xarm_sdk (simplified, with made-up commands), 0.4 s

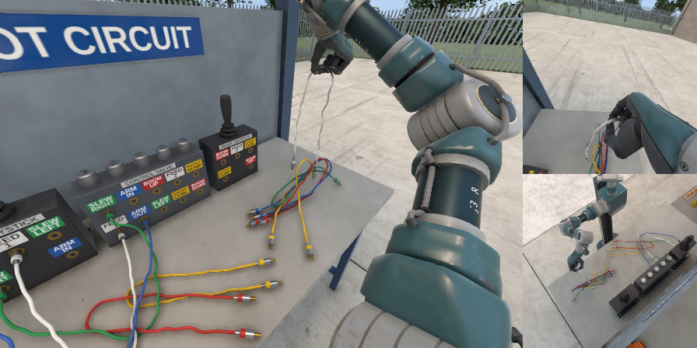R 465 -592 427, 42 -15 -89, -33 -94 0, 0, tips 17 42 107, 19 51 108, 7 45 63, -10 43 56, -22 42 51. Base. Head -42 36. Camera 117 -63 537, 60 -54 -59, -67 -74 0
arm.set_servo_cartesian([464.8, -591.6, 426.8, 179.8, -26.7, -19.1])
arm.set_gripper_position(0)
arm.move_thumb(16.8, 42.4, 107.0)
arm.move_index(19.5, 50.8, 108.2)
arm.move_middle(6.9, 45.3, 62.8)
arm.move_ring(-10.1, 42.8, 55.7)
arm.move_little(-22.0, 42.2, 51.1)
base.move(0.0, 0.0, 0.0)
head.move(-42.0, 35.9)

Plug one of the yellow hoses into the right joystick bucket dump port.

arm.set_servo_cartesian([485.0, -601.1, 420.6, 179.6, -26.8, -19.1])
arm.move_thumb(20.9, 62.5, 91.9)
arm.move_index(24.0, 32.1, 92.7)
arm.move_ring(-10.3, 42.5, 56.0)
arm.move_little(-21.4, 41.3, 51.7)
base.move(0.1, -0.1, 0.0)
